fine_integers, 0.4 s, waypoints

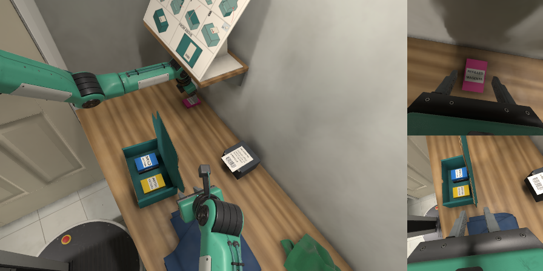R 510 45 203, -10 59 -80, 99 14 -3, 38. L 682 587 59, 37 12 -92, 28 -96 -2, 76. Base. Camera 413 -150 803, 28 52 -81, 94 -30 13
50992,4492,20333,-17119,-19456,-5390,3768,68225,58737,5892,-29809,-4145,-6014,7570,0,0,0

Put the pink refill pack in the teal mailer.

51011,4489,20326,-17119,-19455,-5396,3768,68261,58542,1669,-29718,-4239,-5941,7570,5,-1,3
